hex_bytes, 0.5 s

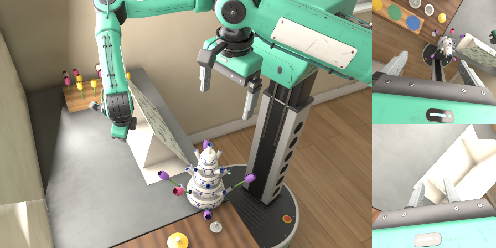R -197 831 827, -6 93 37, 13 -36 92, 41. L 92 442 546, -1 100 0, -68 -1 74, 110. Base. Camera 1862, 1 69 73, 100 -2 0

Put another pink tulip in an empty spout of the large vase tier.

BCBC20A478868B69E29F97FF8077FF800800800000800800800
